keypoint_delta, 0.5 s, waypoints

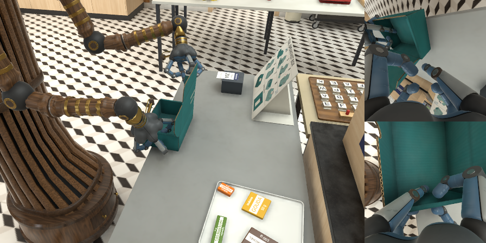R -95 820 948, 35 86 37, 50 17 -85, 13, tips 0 1 178, 34 0 132, 0 34 132, -34 0 132. L 18 696 1232, 12 75 -65, -34 64 69, 15, tips 0 0 179, 34 0 132, 0 -34 132, -34 0 132. Base. Camera 841, 0 60 80, 100 0 0

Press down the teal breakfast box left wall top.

R500510500489496516505503491t500484507i500499500m500500500r500500500 L533508514480486477480474476t500500500i500500500m500500500r500499500 B500500500
